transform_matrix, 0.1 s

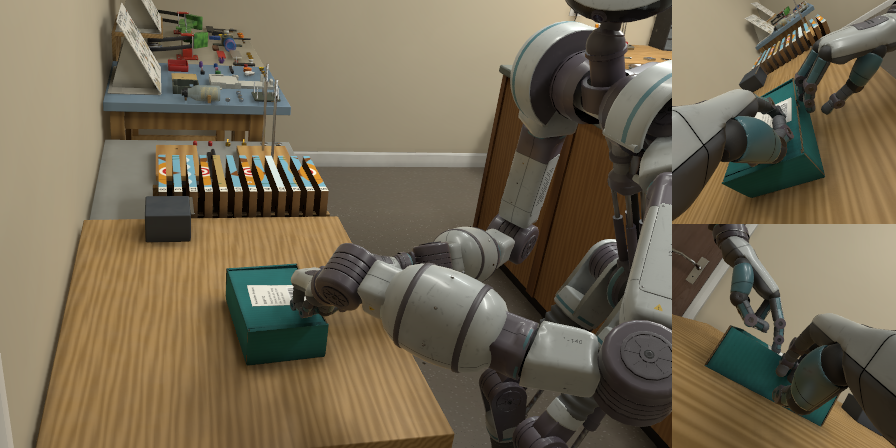R 606 -5 850, 74 6 -67, 67 4 74, 16, tips 21 40 153, 30 76 154, 6 76 155. L 674 106 871, 5 -18 -98, -25 95 -18, 0, tips 44 -96 117, 40 -136 149, 7 -49 80. Base. Camera 949 1169 1610, -25 -87 -43, -97 24 9
right matrix: -0.071 0.670 0.739 0.606 0.997 0.042 0.058 -0.005 0.008 0.741 -0.672 0.850; gripper: 0.016; thumb: 0.021 0.040 0.153; index: 0.030 0.076 0.154; middle: 0.006 0.076 0.155
left matrix: -0.967 -0.251 0.049 0.674 -0.256 0.950 -0.178 0.106 -0.002 -0.184 -0.983 0.871; gripper: 0.000; thumb: 0.044 -0.096 0.117; index: 0.040 -0.136 0.149; middle: 0.007 -0.049 0.080
base: 0.000 0.000 0.000

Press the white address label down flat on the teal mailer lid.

right matrix: -0.070 0.671 0.739 0.606 0.998 0.042 0.057 -0.005 0.007 0.741 -0.672 0.850
left matrix: -0.969 -0.245 0.044 0.666 -0.249 0.955 -0.161 0.106 -0.003 -0.167 -0.986 0.867; index: 0.041 -0.130 0.152; middle: 0.007 -0.049 0.081
